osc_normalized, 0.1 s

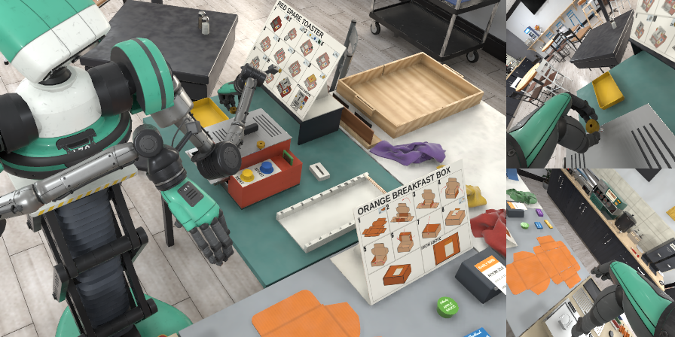R 482 87 520, 0 0 -100, 94 34 0, 96, tips 15 -12 123, 21 106 124, 4 106 125, -13 107 122, -28 104 102. L -159 598 214, 0 0 -100, 100 8 0, 20, tips 14 -28 124, 25 -62 126, 6 -65 125, -10 -43 56, -22 -42 51. Base. Camera 1061 -251 1320, -58 45 -68, 58 81 4

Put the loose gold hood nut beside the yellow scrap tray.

[0.000, 0.000, 0.000, 0.000, 0.000, 0.000, -1.00, 0.000, 0.000, 0.000, 0.000, 0.000, 0.000, 0.000, 0.000, 0.000, 0.000, 0.000, 0.000, 0.000, 0.000, 0.000, -0.013, 0.004, 0.004, 0.000, 0.000, -0.031, 0.90, 0.000, 0.000, 0.000, 0.000, 0.000, 0.000, 0.000, 0.000, 0.000, 0.000, 0.000, 0.000, 0.000, 0.000, 0.000, 0.000, 0.000, 0.000]
